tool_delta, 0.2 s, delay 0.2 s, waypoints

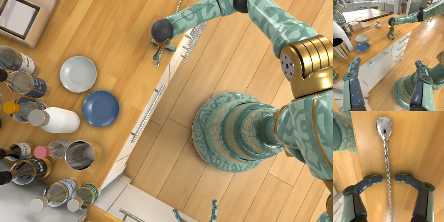R -13 1044 296, 0 100 0, -94 0 35, 16, tips 0 -13 83, 0 13 84. L 69 772 -179, -21 38 90, 98 2 21, 83, tips 0 50 96, 0 -49 97. Camera 1950, 0 100 8, 100 0 0

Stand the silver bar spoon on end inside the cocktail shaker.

R500500504501501500489t500504501i500493501 L500499501
